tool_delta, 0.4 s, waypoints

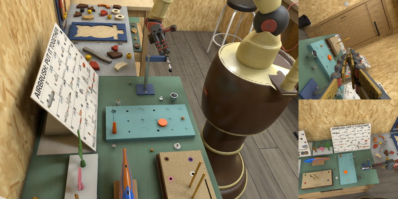R 119 544 870, 16 0 -99, -37 -93 -6, 7. Base. Camera 713, 7 68 73, 100 -10 0

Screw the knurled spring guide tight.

R499502499499500608498
